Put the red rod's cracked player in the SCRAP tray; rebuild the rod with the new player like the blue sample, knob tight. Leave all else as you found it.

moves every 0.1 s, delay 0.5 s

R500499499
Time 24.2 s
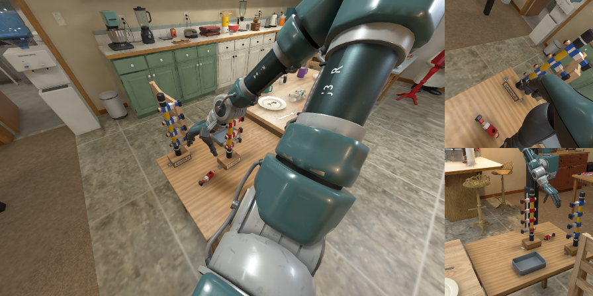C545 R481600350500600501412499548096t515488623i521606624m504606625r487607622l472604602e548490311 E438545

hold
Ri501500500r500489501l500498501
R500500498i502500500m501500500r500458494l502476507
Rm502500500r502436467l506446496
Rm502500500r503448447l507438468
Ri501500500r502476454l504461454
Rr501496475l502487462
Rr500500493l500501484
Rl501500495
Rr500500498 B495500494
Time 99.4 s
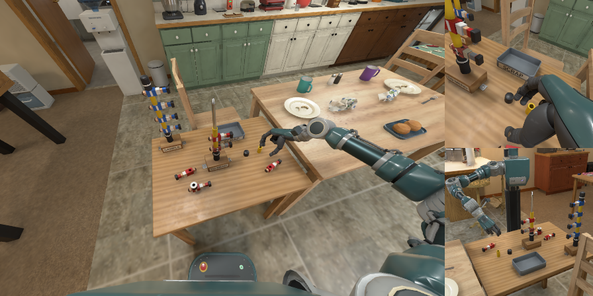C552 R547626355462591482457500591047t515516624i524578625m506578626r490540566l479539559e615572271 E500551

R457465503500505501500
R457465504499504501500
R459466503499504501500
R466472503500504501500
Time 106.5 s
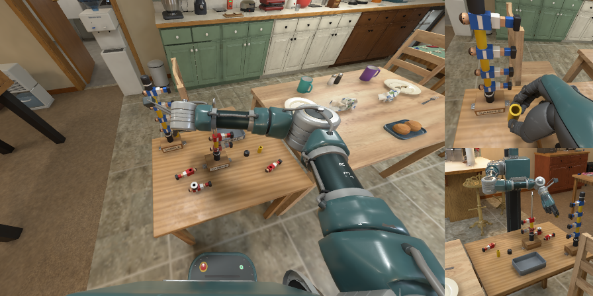C552 R453611358454588510522500598014t515529624i523559626m506558625r490541561l479540555e551569316 E500551

R492545500t501506499i500496498r500500499l500500499e486523491
R496538500r500501499
R498529499
R500521499t501505499i499497499
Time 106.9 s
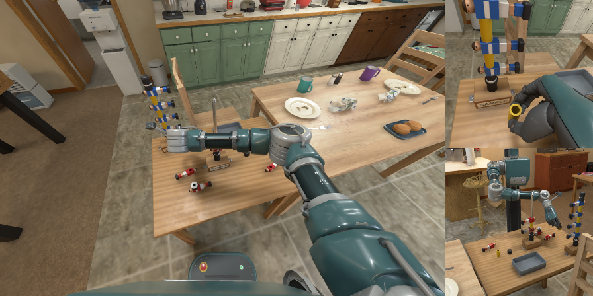C552 R447634359455588512526500597014t515529624i523559626m506558625r490541561l479540555e542581313 E500551

R500511500
hold
hold
hold
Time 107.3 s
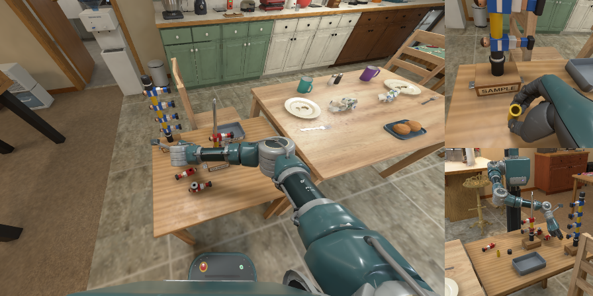C552 R444652360455589511524500597014t515529624i524559625m506557625r490541560l478540555e538590310 E500551

hold
hold
R500499499
hold
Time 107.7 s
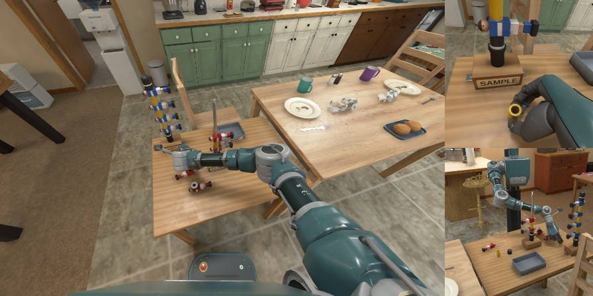C552 R444656360455588511524500597014t515529624i524559625m506557624r490542560l478540554e537591309 E500551

hold
R500499500500499500500t500504500i500498500
R500499500500498500500t500502500i500499500m500499500
R500499499500499500500t500499500i500501500m500501500
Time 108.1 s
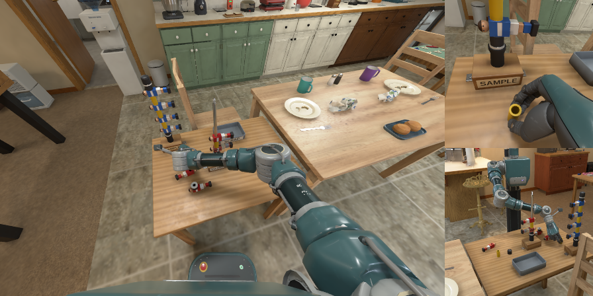C552 R444656360455588511524500597014t515529624i524559625m506557624r490542560l478540554e537591309 E500551

R500499498500501500500
R500499499500501500500t500498500i500502500m500502500
R501498499500499500500t500498500i500503500m500503500
R507490498500499500500t500496500i500505500m500506500
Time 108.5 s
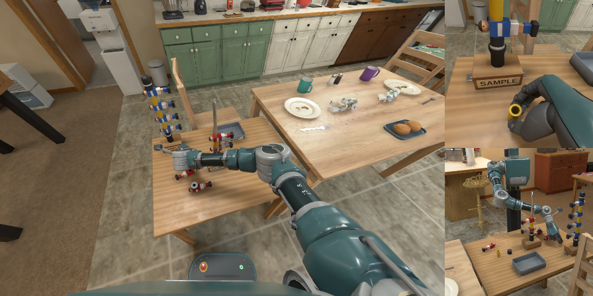C552 R444656360455588511523500597014t515529625i524559625m506557624r490542560l478540554e538591309 E500551

R514480495500501500500t500491500i500511500m500513501r500500502l500500502e517488506
R520470492t500487500i500516500m500517501e525482508
R523464488500499499500t500490499e531480507
R522460480500495499500t500495500m500508500r500500502l500500502e535479505
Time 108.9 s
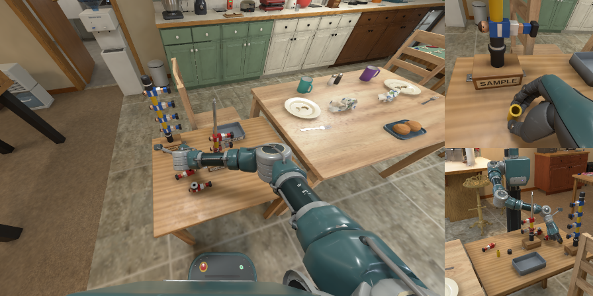C552 R444655360455588511523500597018t515527625i524561625m507559625r490542560l478540554e538591309 E500551

R519459471500491499500r500500502e534476504
R516460465500489499500r500500502e533476502
R515461463499488499500r500500502l501500501e530474501
R518462465499488498500
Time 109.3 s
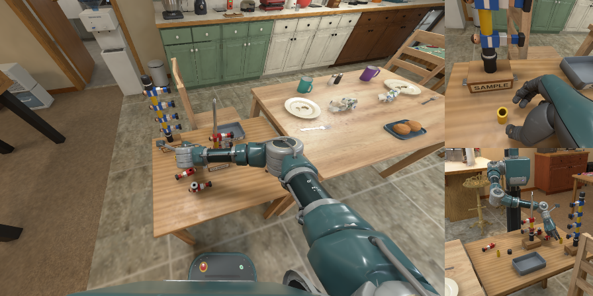C552 R452644357455588511523500597045t514516625i524576625m507576626r490542562l478540556e548584312 E500551

R524462468500488498500r500499501
R532465474500489499500r500499501l500499501
R539469480499491499500e549475484
R545475489499493499500r500499501e551475478
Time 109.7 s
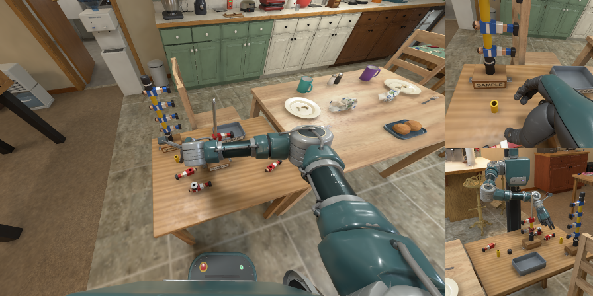C552 R459628344455589505510499600049t514514625i524579625m507579626r490542564l478540558e561575313 E500551

R549480496500494499500e553478471
R551485501500496499500e551483466
R552487505500497499500e548484462
R551488510500497499500
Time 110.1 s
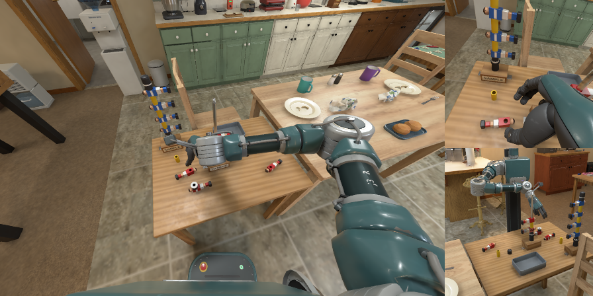C552 R472613333456590498495500600049t514514625i524579625m507579626r490541565l478539559e578565309 E500551

R548487515500496498500
R536487524500495498500
R521487534500494498500
R502488543500492498500
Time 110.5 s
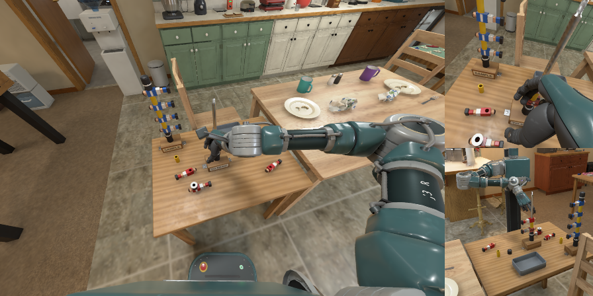C552 R493606333457590496489499599049t514514625i524579625m507579626r490540566l478539559e598557296 E500551

R488490545500492498500e480491523
R481492538501493499500e476491525
R483494527501495499500e481497519
R490496513e490501510
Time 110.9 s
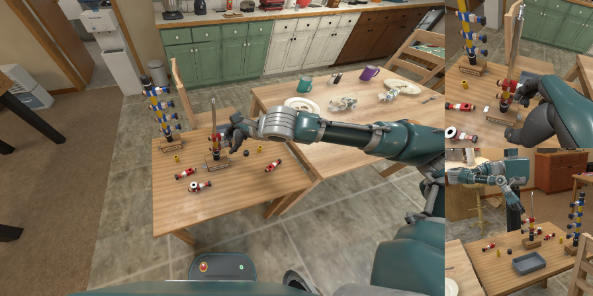C552 R509601343460591493482500598049t514514625i524579625m507579626r490540566l478539559e607552286 E500551

Re497501503
hold
hold
hold
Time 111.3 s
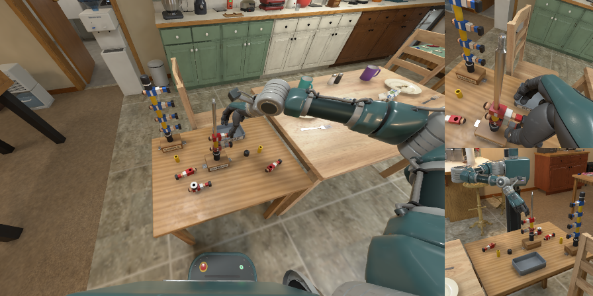C552 R504597358462592489473500596049t514514625i524579625m507579626r490540566l478539559e599549295 E500551

hold
hold
R498500499
hold
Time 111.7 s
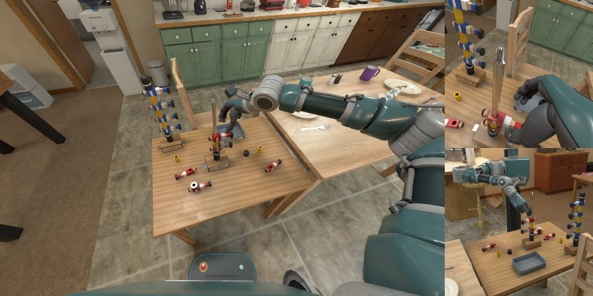C552 R503597360463592489472500596049t514514625i524579625m507579626r490540566l478539559e598549296 E500551

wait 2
R494509498500499500500t501505500i500495500m500495500
R489518496
R486526496500498500500t500506500i500495500m500495500
R485526496t500505500i500495500m500495500
R487524495500499500500t500505500i500495500m500495500
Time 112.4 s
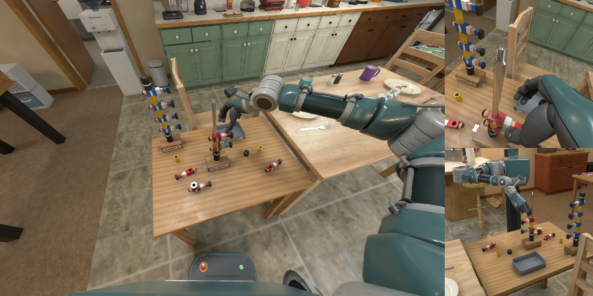C552 R503598360463592489472500596049t514514625i524579625m507579626r490540566l478539559e598549296 E500551

R489518495t500505500i500495500m500495500
R494510497t500506500i500495500m500494500
R497503498t500506500i500495500m500494500
Rt500506500i500495500m500494500
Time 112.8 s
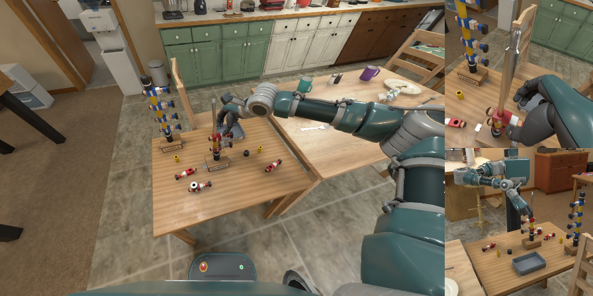C552 R499605359463592488470500595039t515520625i524574625m507574625r490540566l478539559e595554299 E500551

Rt500506500i500495500m500494500
Rt500500499i500495500m500497500
Rt500504499i500499500
Rt500509497i499498499m500497498r500500499l501500500
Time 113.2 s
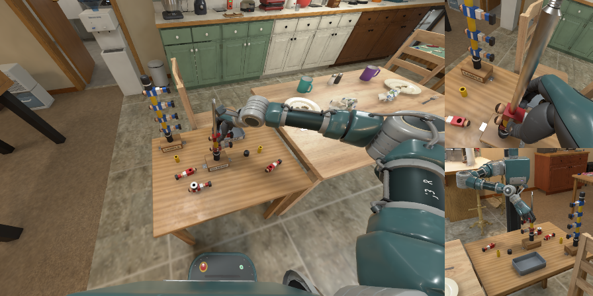C552 R496612358463592488470500595026t515526625i524567625m507567626r490540566l478539559e593557300 E500551

Rt501515496i499497498m499495497r500500497l501501498
Rt501517496i499494498m499493497
Rr500500497l501500497
Rt502515496r500500497l500500498
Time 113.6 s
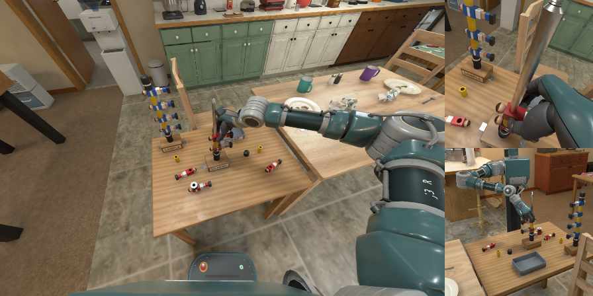C552 R496612358463592488470500595021t515527625i524563626m507563626r490540566l478539559e593557300 E500551

R499492500l500500498e499492501
R499479500r500500497l500500498
R499463499
R499451499r500501497l501501498
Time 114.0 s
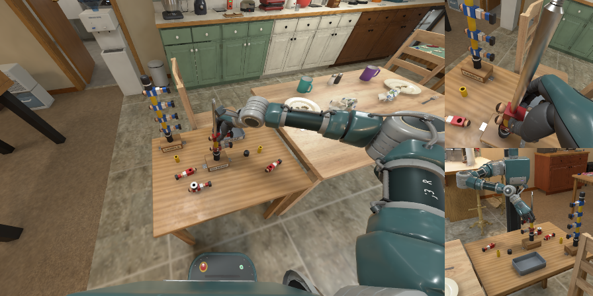C552 R496612357463592488470500595018t515529625i524563625m506563625r490540564l479540557e593557300 E500551

R499444499
R498442499r500501498l500501498e499473498
R498441499e499472497
R498441499r500501498l500501498e496473498
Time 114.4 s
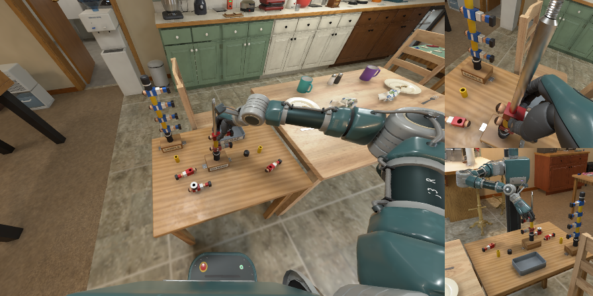C552 R496607358463592488470500595018t515529625i524563625m506563626r490540560l479540555e594552299 E500551

R499443500e495475498
R499444499
R500452497500498500500t501515496r499501499
R503466492500496500500
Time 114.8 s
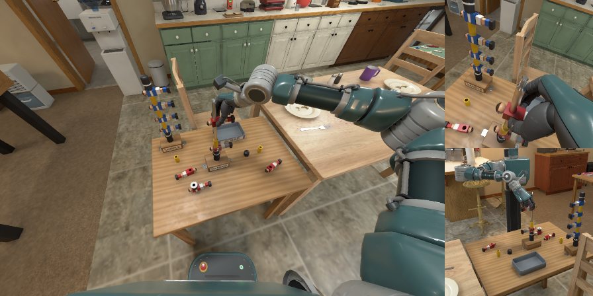C552 R496585357463592488470500595018t515529625i524563625m506563626r490541558l479541553e594542299 E500551

R510486484500493500500
R517505475500490500500
R521523469500488500500
R520534467500488500500
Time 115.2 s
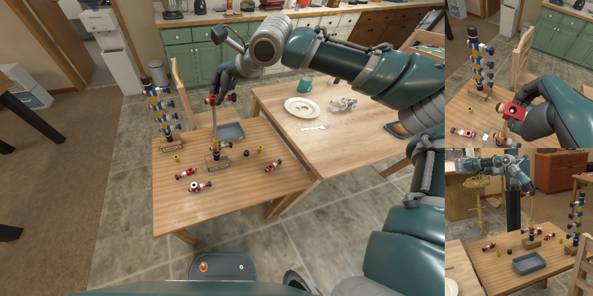C552 R496561357463592488470500595018t515530625i524563625m506563626r490542556l479542551e592532298 E500551

R516543471500489500500e524523480
R509548477499492500500
R504552482499495500500
R501554486500497500500
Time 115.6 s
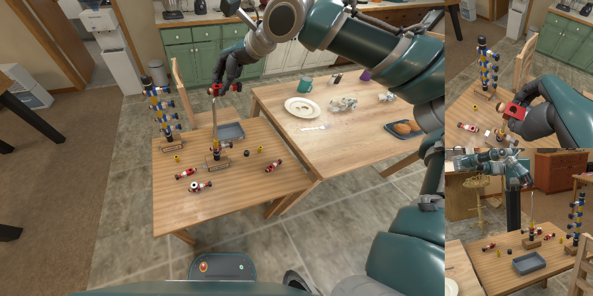C552 R501558350464592484459500591018t515530625i524563625m506563626r490542556l478542551e599536292 E500551

R500555487500498500500
R499555487e506519494
R499554487500499500500
R499554487
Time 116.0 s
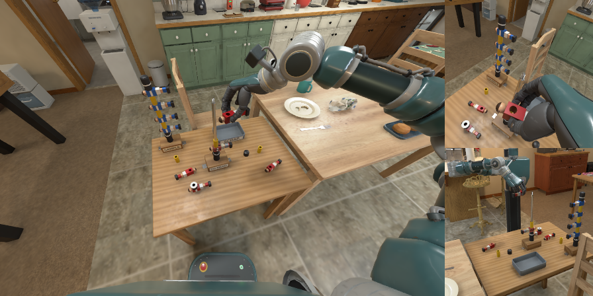C552 R507574340467592480448500586018t515530625i524563625m506563626r490542556l478542551e606543287 E500551

R499554486
R499554485500501500500
R499554485500502500500
R499554485e498524497
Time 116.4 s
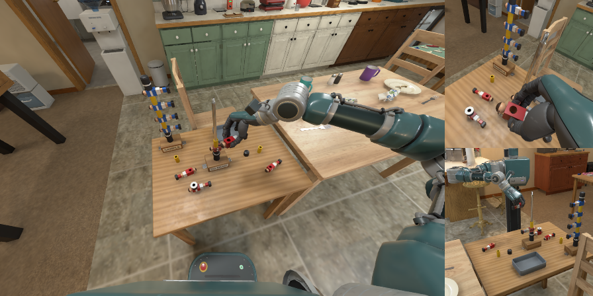C552 R507600334467592478445500584018t515530625i524563625m506563626r490542556l478542551e609554284 E500551

R498553485501502500500e498525496
R498551486501503500500t500514496m500493497r500501500e496527496
R498546489e495527496
R499541493
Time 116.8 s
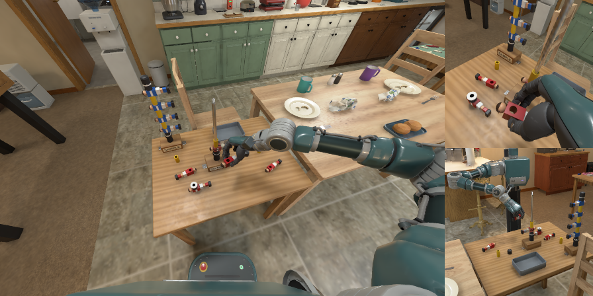C552 R508623329467592478445500584018t515530625i524563625m506563626r490542556l478542551e610565282 E500551

R499532497
R499524499
R499514500
hold
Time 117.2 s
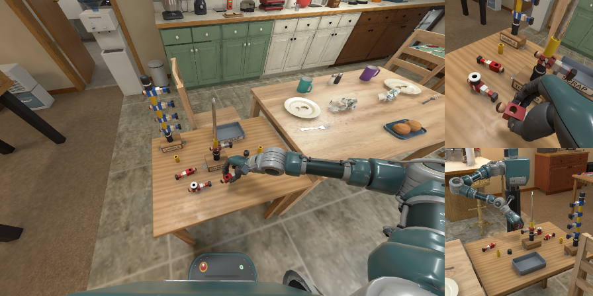C552 R507644323466592479448500585018t515530625i524563625m506563626r490542556l478542551e608575281 E500551

hold
R500499499
hold
Rt500507498i499497499m500496498
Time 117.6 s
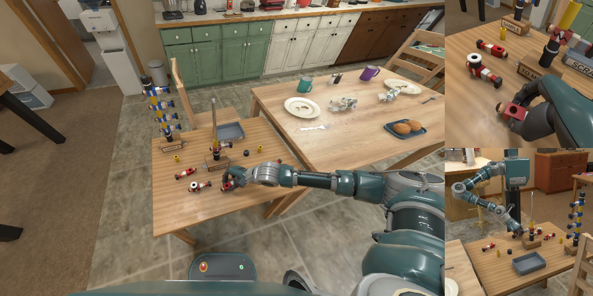C552 R507657322466592479448500585018t515530625i524563625m506563626r490543556l478542551e606582280 E500551

R499499499500499500500t501500500i500499500m500499500
Rt500499500i500501500m500501500
R499499500500500499500t500499500i500502500m500502500
Rt500499500i500503500m500503500
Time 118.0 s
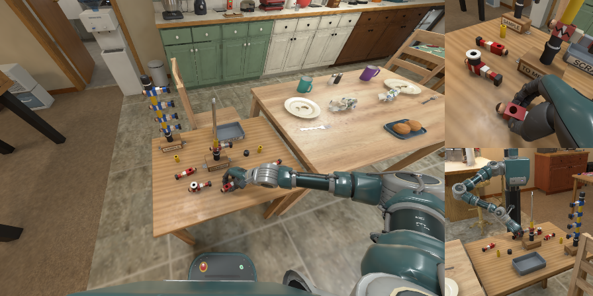C552 R507658322467592480448500585018t515530625i524563625m506563626r490543556l478542551e606582280 E500551

R499499499500499500500t500498500i500503500m500503500
R501494500t500493500i500508500m500508500r500499502l500498502
R507485504500501500500t500488500i500512500m500512500r500498506l501497503
R512473508500502500500i500510500r500499505l501498505
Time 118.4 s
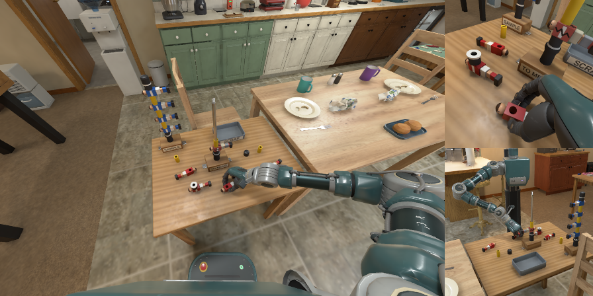C552 R507657323467592479447500585022t515527625i524564625m506564626r490543556l478542551e606581281 E500551

R515464511500503500500t500494500r500499503l500499503
R513458516499506501500r500500502l500500502e511473495
R508454522499510502500r500500502l500500502e507476498
R503453527499512502500r500500502
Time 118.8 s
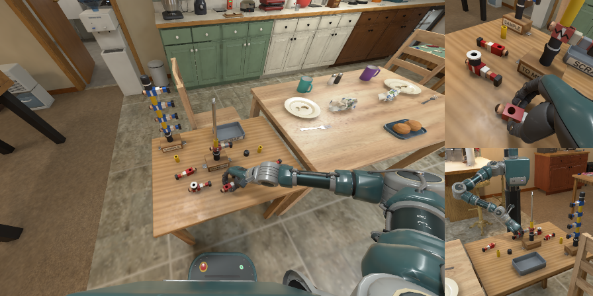C552 R509655323467592479447500585036t515521625i524572625m507572626r490542558l478540553e607579280 E500551

R501455530499510502500r500500502
R498457533499507502500r500500502l500500502
R493460536499505502500r500500502
R485463536499504502500
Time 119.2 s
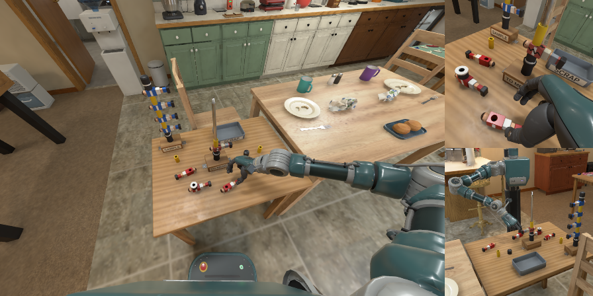C552 R514638330464591482455500589047t515515625i524578625m507578626r490541562l478539556e611569279 E500551

R477467536499504502500r500499501l501500501e478488528
R475473531500504501500e477489527
R479479525500504501500
R487487515
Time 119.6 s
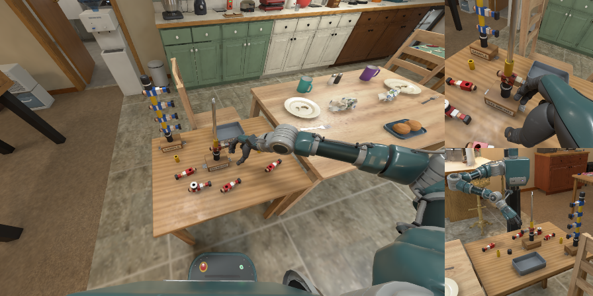C552 R514622342459590485465500594047t515515625i524578625m507578626r490541565l478539558e611564281 E500551

R494493506
hold
hold
hold
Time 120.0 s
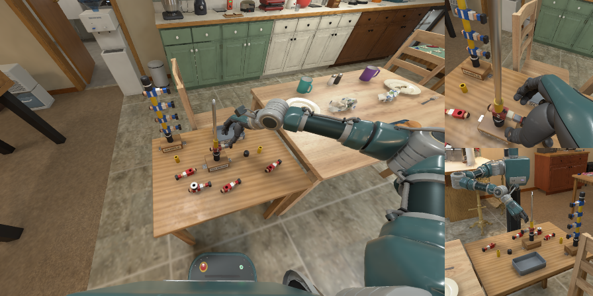C552 R505609357456589486471501596047t515515625i524578625m507578626r490540566l479539559e601559293 E500551

R494509498t500506500i500495500m500494500
R488518496501501501500
R483524495t500506499i500495500m500494499
R482525495t500506499i500495500m500494499
R484522495t500505500i500495500m500494500
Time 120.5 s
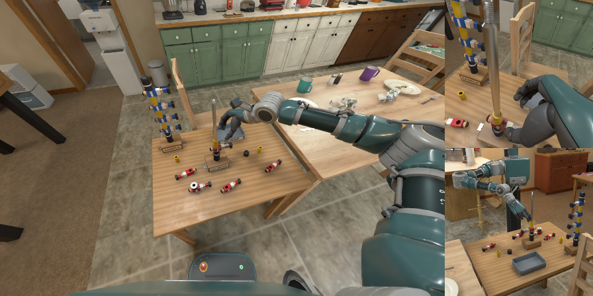C552 R503607359455588486471500596047t515515625i524578625m507578626r490540566l479539559e600558294 E500551

R488517496i500495500
R493509497t500503500i500495500m500495500
Rt500505500i500495500m500494500
Rt500505500i500495500m500494500
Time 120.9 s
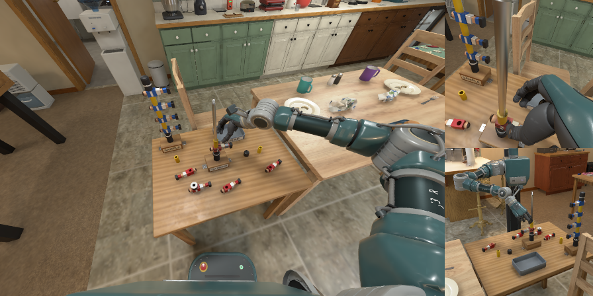C552 R498615358454588487472499596036t515522625i524573625m507572625r490540566l479539559e596564297 E500551

Rt500505500i500495500m500495500
Rt500500499i500495500m500494500
Ri500494500m500494500
Ri500494500m500499500
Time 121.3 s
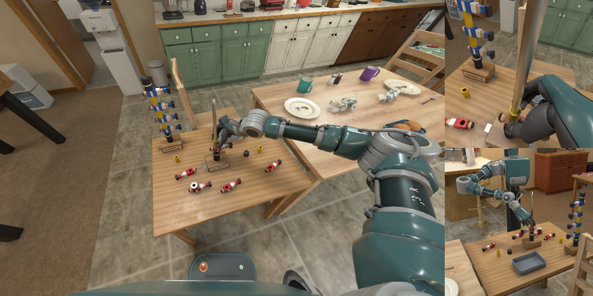C552 R494621357454588487472500596025t515526625i524566626m507565625r490540566l479539559e594567298 E500551

Rt500501500i500494500
Rt501504500i499498499m500497499
Rt501507499i499498498m500495498r500500498l500500498
R499498499t501506499m500496499r500500497
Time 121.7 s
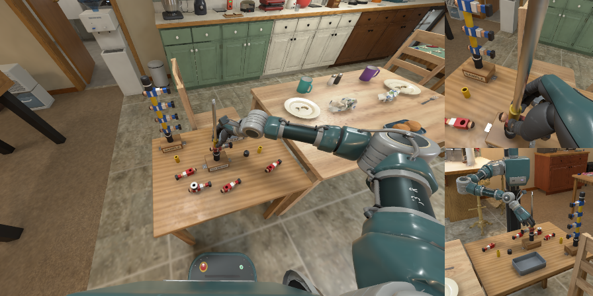C552 R494621357454588487472499596016t515528625i524561626m507559626r490540566l479539559e594567298 E500551

R499486499l500500497e502488501
R499470499r500500497e503481501
R499454499r500501498l500501498
R499446499
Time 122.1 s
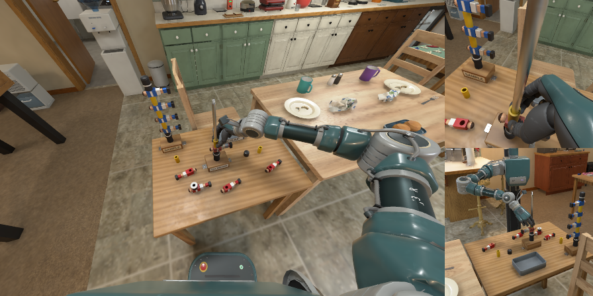C552 R494621357454588487472499596016t514527624i524558626m507558626r490540566l479539559e594567298 E500551

R499441499
R498441499
R498441500r500501499l501500499e499472500
R498441500e496471501
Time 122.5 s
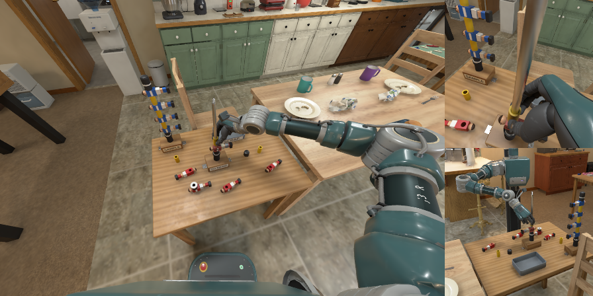C552 R494612357454588487472499596014t515528624i524558625m507557626r490540562l479539556e595560298 E500551

R499441500e496473500
R499442499r500500499e495476500
R500445500e494477500
R501452501
